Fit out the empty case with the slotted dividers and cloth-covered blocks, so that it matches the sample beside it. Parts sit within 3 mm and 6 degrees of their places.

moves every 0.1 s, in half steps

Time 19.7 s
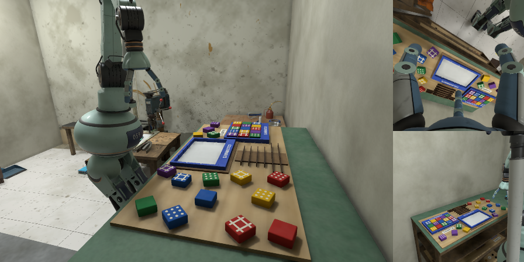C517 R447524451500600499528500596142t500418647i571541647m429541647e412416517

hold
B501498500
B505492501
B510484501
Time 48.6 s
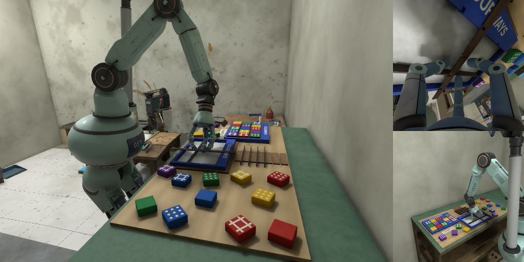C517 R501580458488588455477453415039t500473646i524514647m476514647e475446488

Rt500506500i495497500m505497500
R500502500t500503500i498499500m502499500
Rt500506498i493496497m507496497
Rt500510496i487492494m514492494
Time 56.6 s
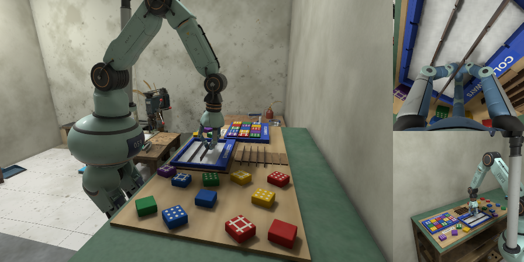C517 R509580459490599503595511472000t500491644i505504642m495504642e471445473

hold
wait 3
R500502500502500500500
R502504500506500498500
R504506498506500498500
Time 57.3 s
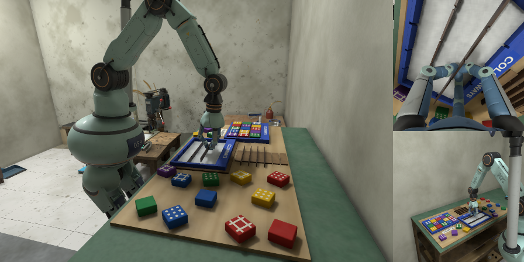C517 R510580459490599505595511472000t500491644i505504642m495504642e471445473

R502506498
R498504502
R496504502
hold
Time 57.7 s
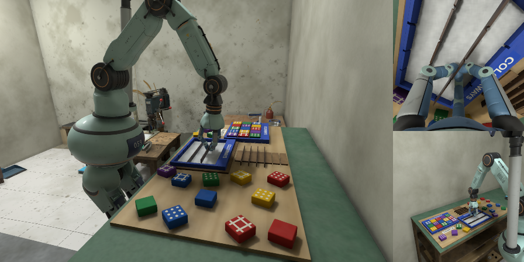C517 R510581459490599506595511472000t500491644i505504642m495504642e471446472

R496504500
hold
R498504500498500500500
R500504500496500500500
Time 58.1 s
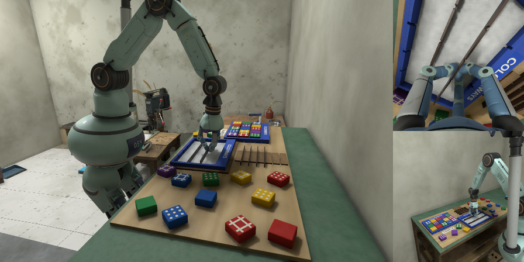C517 R509582459491599506595511472000t500491644i505504642m495504642e472446472

R502504500496500502500
R504504498
R504504498498500500500
hold
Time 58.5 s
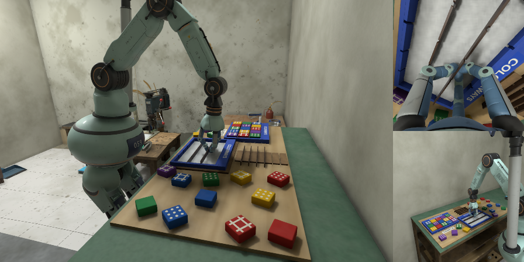C517 R510583459490599504595511472000t500491644i505504642m495504642e473447473

R502502500
R502504500
R500506500
hold
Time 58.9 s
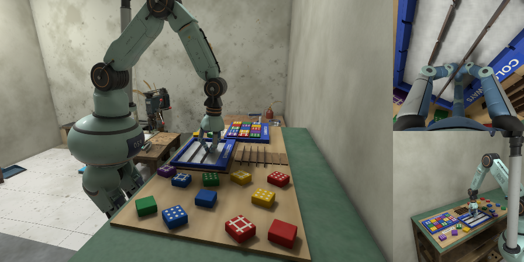C517 R510583459490599504595511472000t500491644i505504642m495504642e473448473

hold
hold
R500502500t500516491i483489487m518489487
R500504500t500506497i494496496m506496496
Rt500499500i501500500m499500500
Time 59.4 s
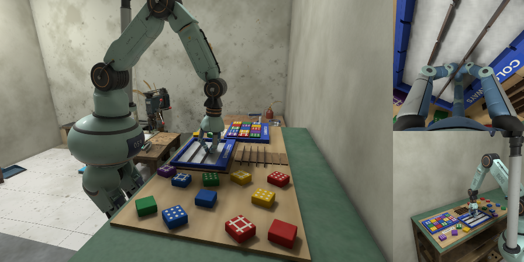C517 R510584459490599504595511472000t500490645i506504643m495504643e473448472

Rt500497500i502501500m498501500
R500498500i502501500m498501500
R500494500t500499499
R500474502
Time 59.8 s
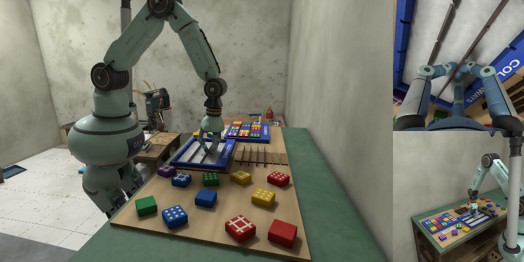C517 R510584459490599504595511472005t500487645i508505643m492505643e473448473

R502454500
R518454494
R542466486498500498500
R572482478498500496500
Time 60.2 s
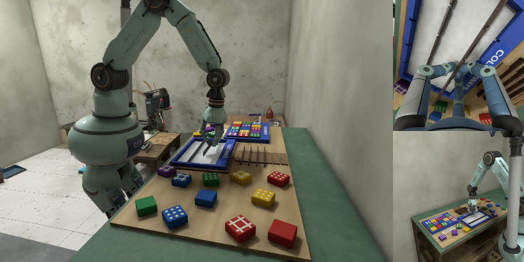C517 R512575458491599503595510472006t500487644i508505643m492505643e470444474

R594494472498500494500
R604500468498500494500
R604500468498500494500
R606500468498498492500
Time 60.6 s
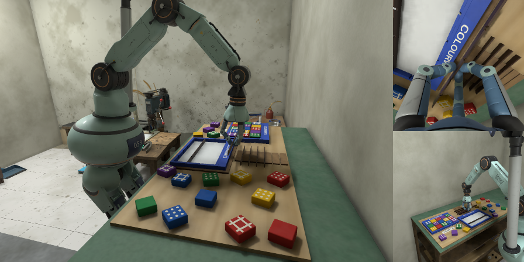C517 R536574451494600502596506472006t500487644i508505643m492505643e478454472

R604502470498498492500
R598504470498500494500
R586506474498500494500
R558512482498500494500
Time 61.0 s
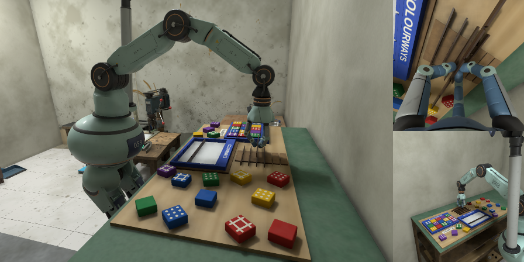C517 R557574445498600501596502472006t500487644i508505643m492505643e486469469

R528518490498500496500
R510514496
R504508500
hold
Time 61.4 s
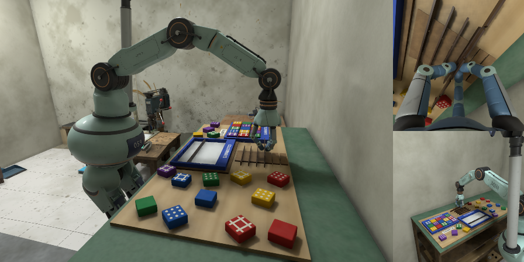C517 R561577444500600500596500472006t500487644i508505643m492505643e488474468

hold
hold
hold
hold
Rt500500502i502500503m498500503
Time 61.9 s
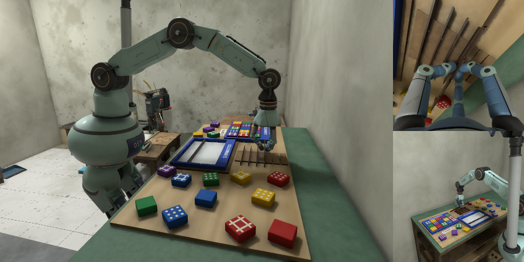C517 R561577444500600500596500472006t500487644i508505643m492505643e488474469

hold
Rt500501502i501500503m499500503
Rt500503501i498499501m502499501
Rt500504500i496498500m504498500
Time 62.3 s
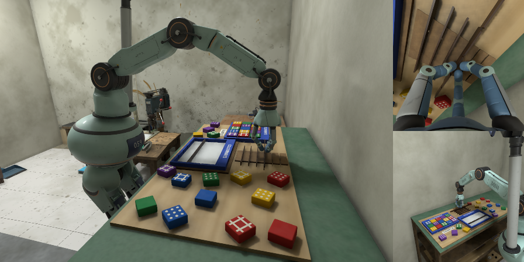C517 R561577444500600500596500472007t500488646i510506647m490505647e488474468

Rt500505500i496498500m504498500
Rt500505500i496498500m504498500
Rt500505500i496498500m504498500
Rt500505497i493496495m507496495
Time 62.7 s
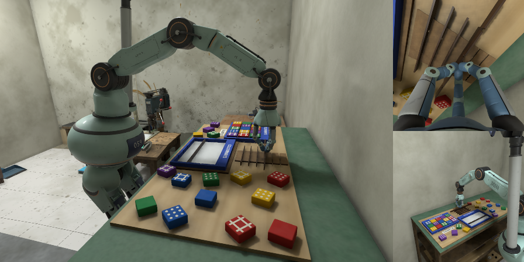C517 R561577444500600500596500472000t500492647i507504648m493504648e488474469

hold
Rt500506497i491494495m509494495
Rt500507497i490494495m510494495
Rt500508497i489493495m511494495
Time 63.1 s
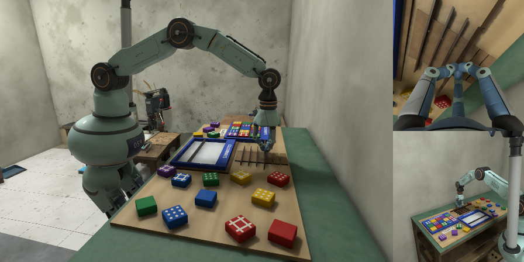C517 R561577444500600500596500472000t500493647i506504647m494503647e488474469

Rt500509496i488493493m512493493
R500498500t500510495i487492492m513492492
R500490500t500511494i486492491m514492491
R482488504i485491490m515491490
